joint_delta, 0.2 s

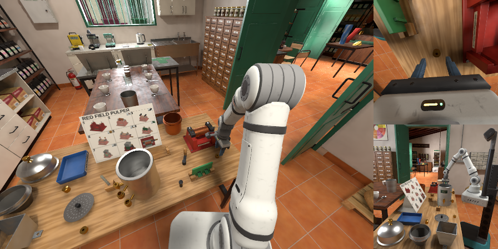R joints 4 26 122 0 33 71, 496 -35 80, -1 0 -100, 96 26 -1, 51. Torso joints 480. Base. Camera 7 152 719, 75 2 -66, 2 -100 0

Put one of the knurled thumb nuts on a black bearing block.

R500538501499460500500
